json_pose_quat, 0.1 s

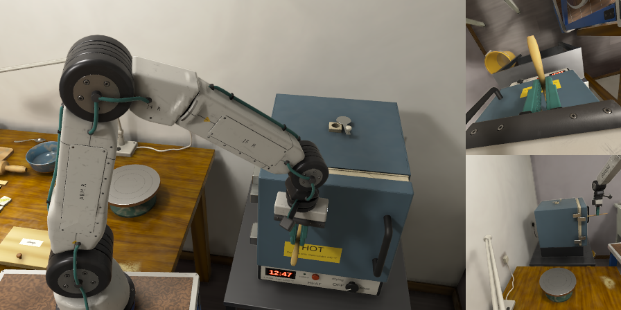R 334 -502 256, 1 0 -100, 21 98 0, 10. Camera -378 -392 1057, 79 4 -61, 4 -100 -2
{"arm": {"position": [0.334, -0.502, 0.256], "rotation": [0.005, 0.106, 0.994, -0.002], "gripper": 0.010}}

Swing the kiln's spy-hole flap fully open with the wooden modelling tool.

{"arm": {"position": [0.335, -0.503, 0.258], "rotation": [0.011, 0.106, 0.994, -0.001], "gripper": 0.000}}
